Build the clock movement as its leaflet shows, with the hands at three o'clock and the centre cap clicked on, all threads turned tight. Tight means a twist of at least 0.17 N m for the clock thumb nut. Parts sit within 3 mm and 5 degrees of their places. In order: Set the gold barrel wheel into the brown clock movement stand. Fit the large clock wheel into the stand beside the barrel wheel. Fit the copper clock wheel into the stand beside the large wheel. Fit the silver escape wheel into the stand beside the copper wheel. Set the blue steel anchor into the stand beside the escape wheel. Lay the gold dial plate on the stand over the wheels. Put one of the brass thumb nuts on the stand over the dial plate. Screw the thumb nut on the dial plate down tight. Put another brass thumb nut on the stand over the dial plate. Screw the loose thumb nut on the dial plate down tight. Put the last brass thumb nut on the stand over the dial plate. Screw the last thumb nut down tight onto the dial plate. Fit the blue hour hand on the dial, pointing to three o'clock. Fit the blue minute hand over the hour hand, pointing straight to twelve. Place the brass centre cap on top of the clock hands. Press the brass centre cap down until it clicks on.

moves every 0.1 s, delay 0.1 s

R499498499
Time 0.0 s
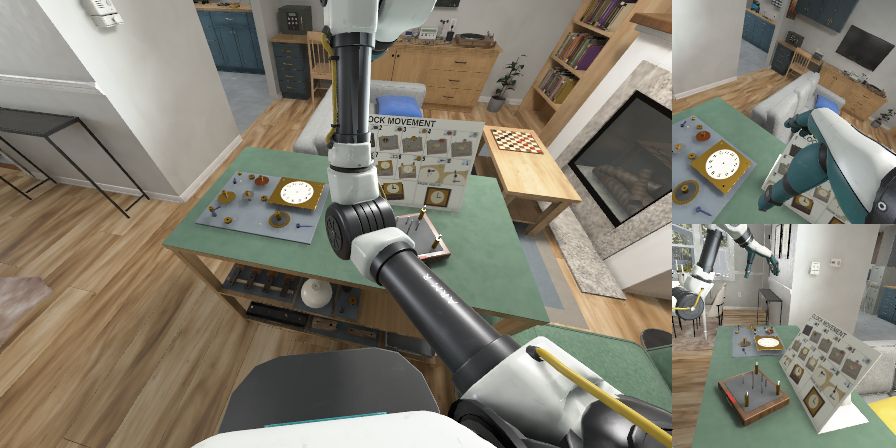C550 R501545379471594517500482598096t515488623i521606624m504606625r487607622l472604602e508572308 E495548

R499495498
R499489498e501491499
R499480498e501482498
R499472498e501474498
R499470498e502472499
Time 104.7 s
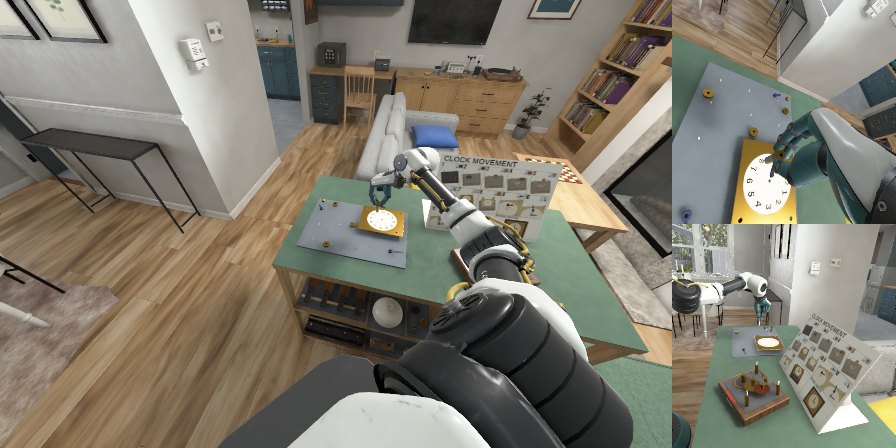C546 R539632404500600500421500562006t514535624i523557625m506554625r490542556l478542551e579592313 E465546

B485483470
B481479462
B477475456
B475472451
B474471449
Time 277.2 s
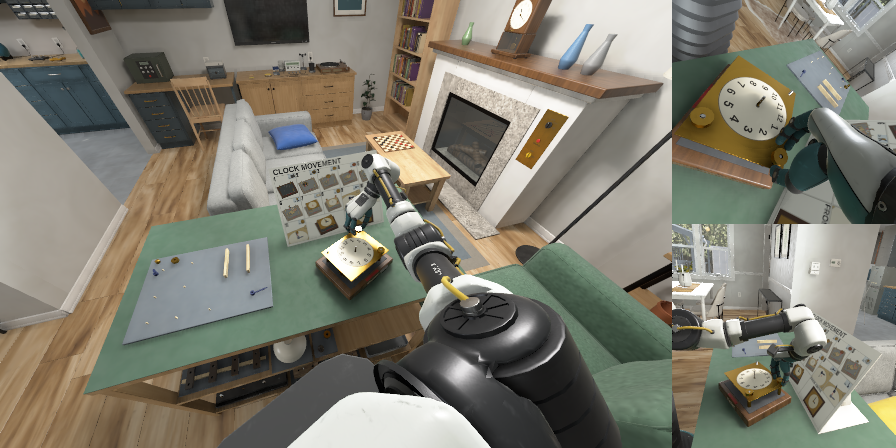C546 R520649387500600500415500447029t515525624i524569626m506569625r490540566l479539560e545599324 E465546

R499498499500501500500t500504500i500494500m500496500
R500498499500502500500
R500498498500503500500i500494500m500496500
R500498498500503500500t500498500i500494500m500495500
Ri500494500
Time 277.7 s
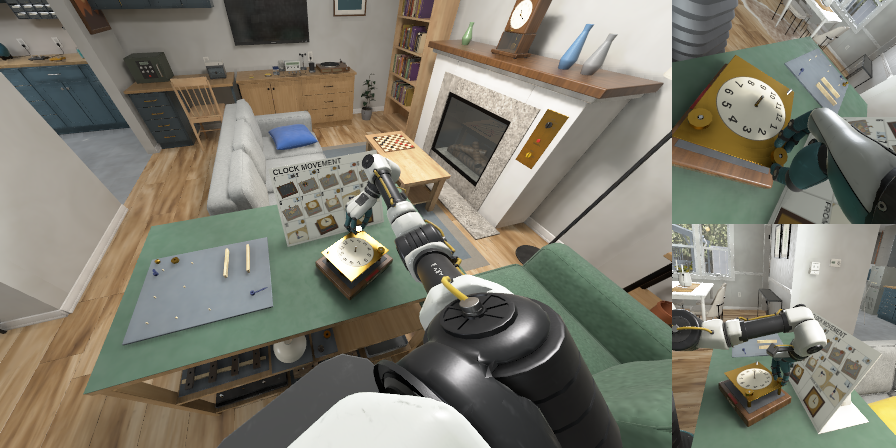C546 R520649387500600500413500450022t514527624i524562626m506564625r490540566l479539560e547600324 E465546

R500498498501505500500i500498499m500495500
R500499499501522500500i499500499m500495500
R501499499500540500500m500498500
R502498499500549500500t501506499i499494499m500499499l500500499
R501497498500549501500t501511498i499491498m500496497r500500497l500500498
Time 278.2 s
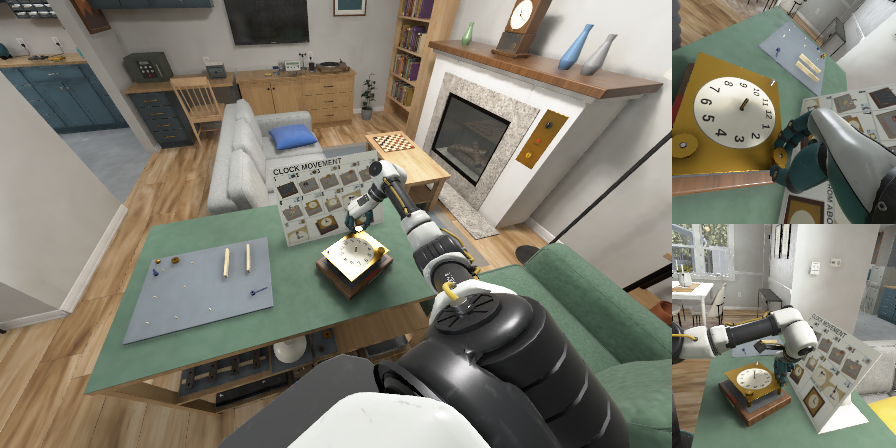C546 R520649387501600500400501494021t515526624i524562625m506561626r490540566l479539560e562604314 E465546

R500498499501548501500t502514497i499489498m500493497l501500497
R500498499501546501500m500492496
R500498499501545500500i498491497r500500497l501501497
R500498499500545500500
R500498499500546500500r500500497l500500498
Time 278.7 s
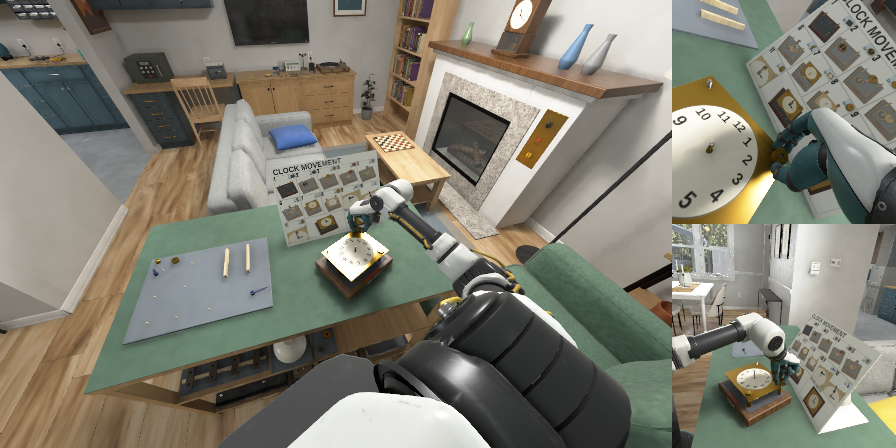C546 R520649387500600499427501568017t514528624i525559626m507561625r491540561l479540555e576607301 E465546

R500498499501548500500m499493497r500500497l500500498
R500498499501551500500
R500498499501556499500r499501497l500501498
R500498499500560499500
R500498499500563499500
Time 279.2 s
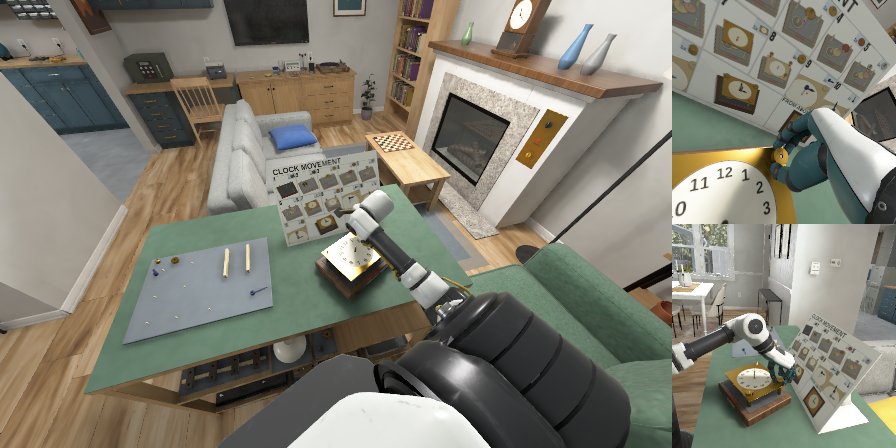C546 R520649388499600500499500600017t515528624i525560626m506561625r490541558l479540553e562620295 E465546

R500498499500563499500r500501499l500501499
R500498498500564499500
R500498498500563499500
R500498498499563499500t502512497m500494498r500501499l500501499
R499497498499552499500
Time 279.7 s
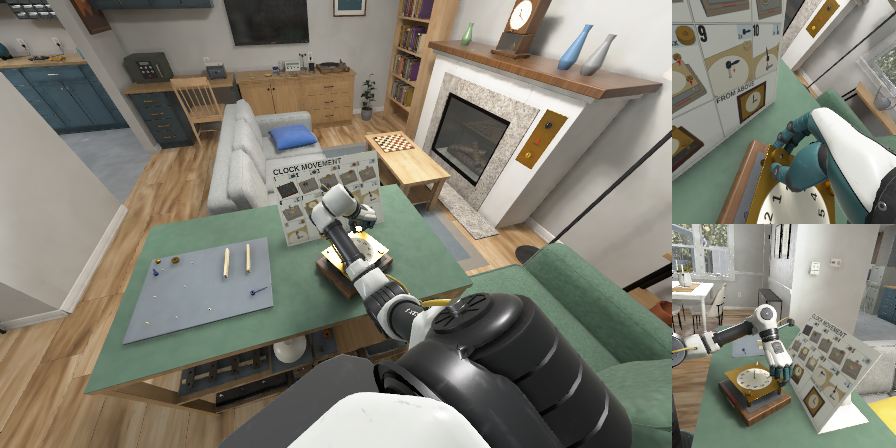C546 R521649388499600500588501547017t515528624i524559626m506561625r490542557l478541552e529623301 E465546

R499497498500530498500
hold
hold
Rt502508498i498493498m500496498
Rt502508498
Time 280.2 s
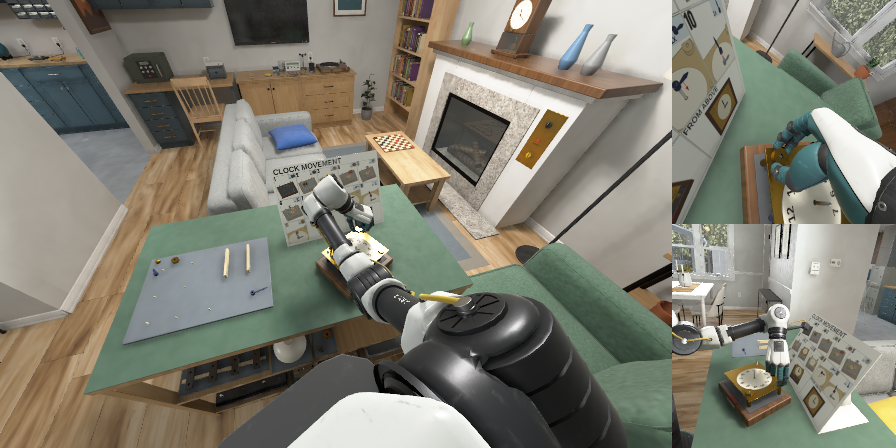C546 R521649387500600500599500512018t515528624i524560626m506561625r490542556l478542551e519617308 E465546

hold
Rt502507499i499494498m500497499
R499498498500499500500t501503499i500497499m500498499
R499498499500497500500t500499500i500501500m500501500
R499498499500479501500t500497500i500503500m500503500
R500498499500456501500t500495500i500504500m500504500
R501498498500441500500i500509499m500506499r500500503l501498502
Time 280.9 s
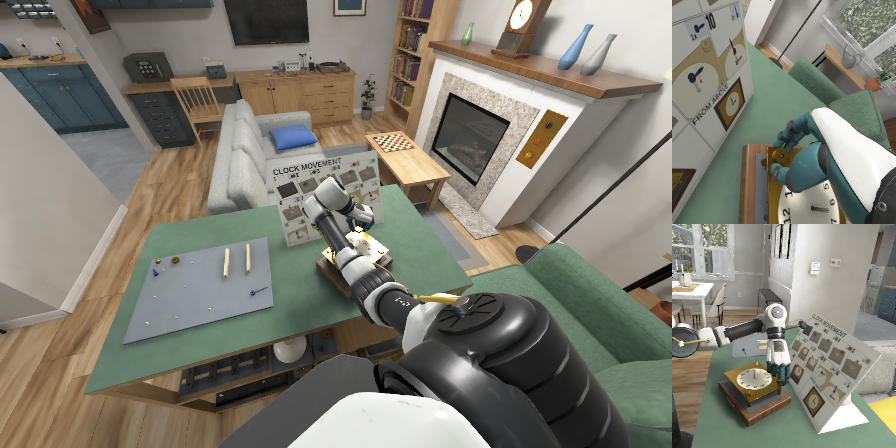C546 R521649387499600500592501540024t515525624i525563626m506565626r490542556l478542551e525621303 E465546

R500498498500437500500t500499500i499508499m500506499r500499504l500499503
R500498499501437500500i499505500m500503500r500497504l501498506
R500498499501437500500i499501500r500499505l500500504
R499498499501438500500i500499500l500499502
R498498499500440501500r500500504l500500502
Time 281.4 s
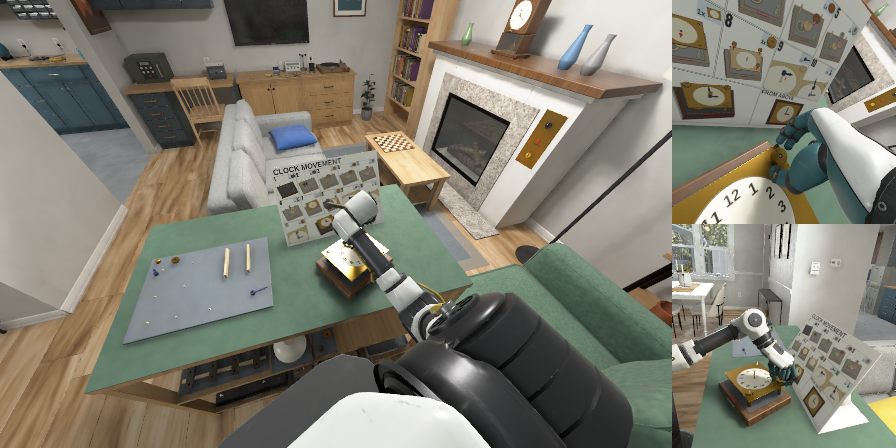C546 R521649388501600500506500600030t515524624i524570625m506569625r490541562l478540556e555623294 E465546

R498498498500444501500
R499498498500450501500r500500502
R499498499499453501500r500500502l500500501
R499498500499454501500
R500498500499455501500
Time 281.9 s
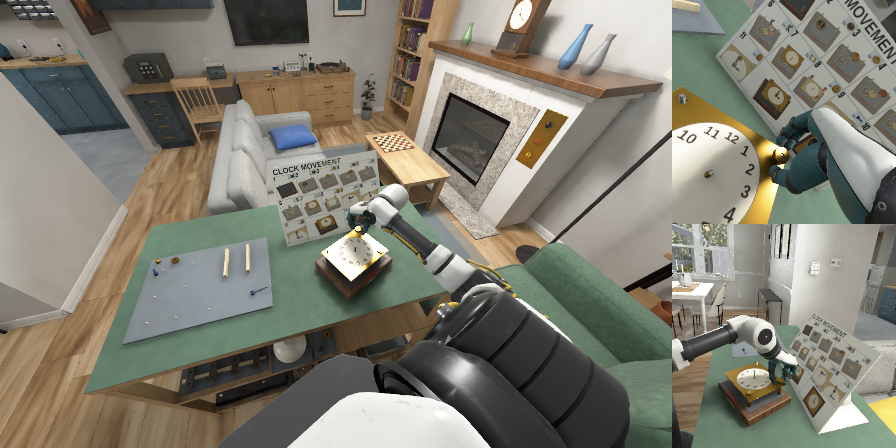C546 R520649387501600500425501566030t515524624i524569625m506569625r490540566l478540558e575607302 E465546

R500498500500456501500l501500501
R500498500500454501500
R500498499499452500500l501499501
R499498499499450500500
R499498499500448500500
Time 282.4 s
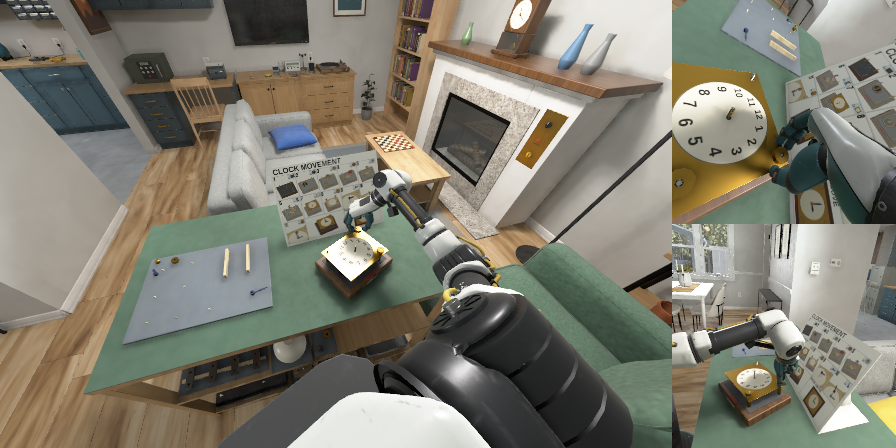C546 R520649387501600501401501490030t515524624i524569625m506569625r490540566l479539560e561604315 E465546

R498498498499453500500
R498497497499470500500
hold
hold
R502498497500500499500
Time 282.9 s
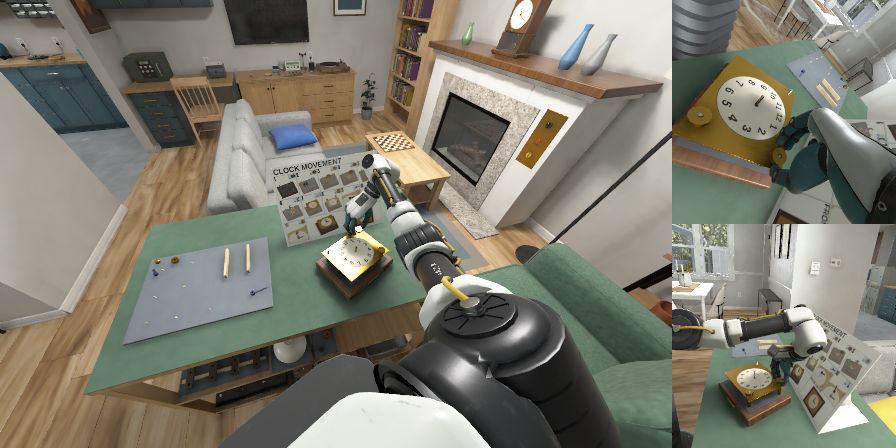C546 R520649387499600500415500448030t515524624i524569625m506569625r490540566l479539560e546599324 E465546

Ri500499500m500499500
Rt500504500i500496500m500495500
R499498499500502500500i500496500
R499498498500503500500i500495500m500495500
R500498498500503500500t500498500i500495500m500495500
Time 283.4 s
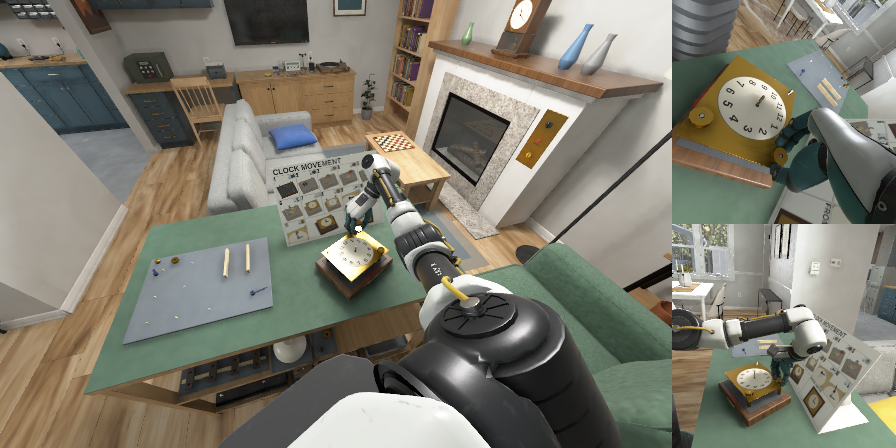C546 R520649387500600500414500449023t515527624i524565625m506564625r490540566l479539560e546600324 E465546

R500498498500502500500i500495500m500495500
R500498498500502500500i500495500m500494500
R500498499500515499500t500501500i500499500m500499499
R501499500501534499500t501507499i499498499m500497498r500500498l500500499
R502499499501547500500t501513498i499496498m500495497r500500497l500500497
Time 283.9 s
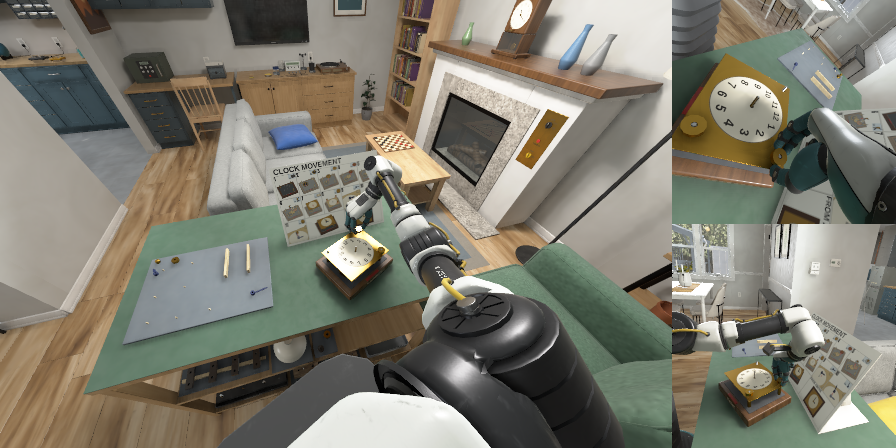C546 R521649387501600500405501470020t515526624i524562626m506561625r490540566l479539560e554602319 E465546

R501498497500549501500t501514497i499494498m500494497
R500497498500548501500i499492498m500492497r500500497l501500497
R499498498500547501500m499491496r500500497l501501497
R499498498501546501500t503511497
R499498498501545500500r500500497l500500498
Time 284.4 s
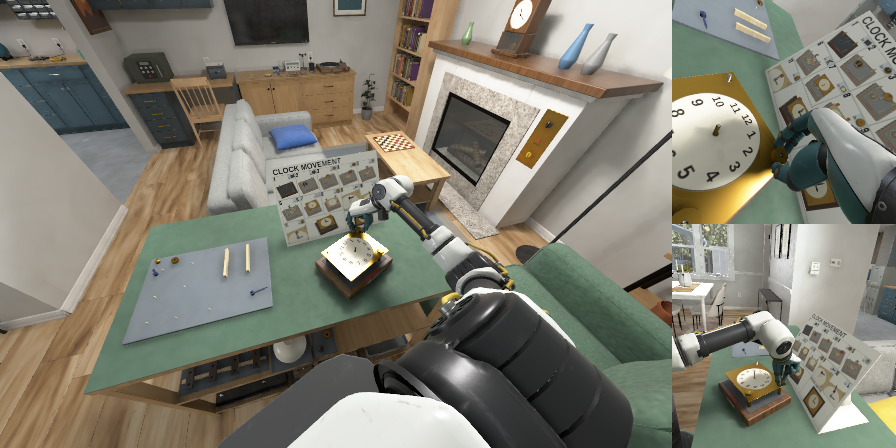C546 R520649387500600499414501551017t514529624i524561625m506561625r491540561l479540555e575605304 E465546

R500498499501546500500m500491497r500500497l500500498
R499498499500548500500
R499498499501550500500r500501497l500501498
R499498499501554500500
R500498499501558500500
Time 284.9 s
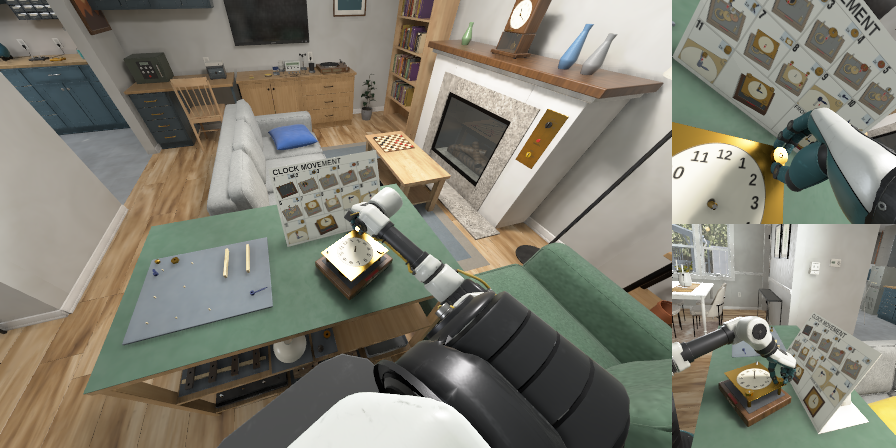C546 R520649387500600500480500598017t515529624i524561626m506560625r491541557l479540552e564618295 E465546

R500498499500562499500r499501499l500501499
R499498499500563499500
R499498499500563499500
R499498499500564499500m500493497r500502499
R499498499500564499500
